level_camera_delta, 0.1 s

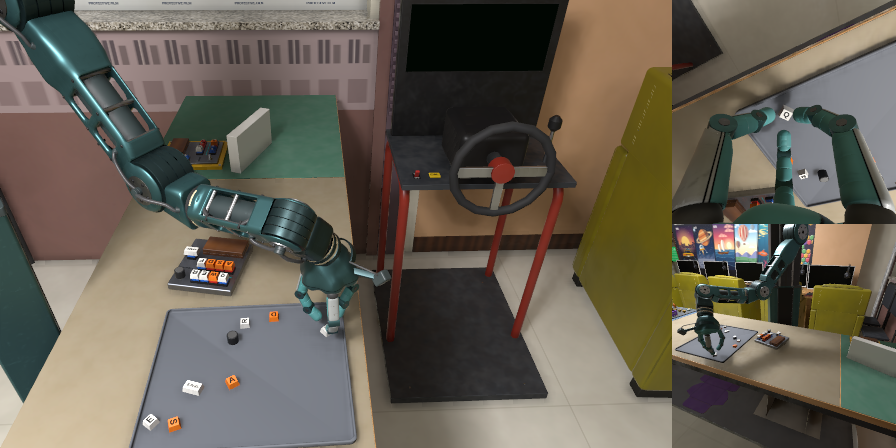R -7 653 626, 0 100 0, -77 0 -64, 26, tips 0 -21 152, 19 11 152, -18 11 153. Base. Camera 1495, 0 58 81, 100 -1 0

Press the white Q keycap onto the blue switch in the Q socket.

R500514501500499500492t500502500i498499500m503498499 B500500500
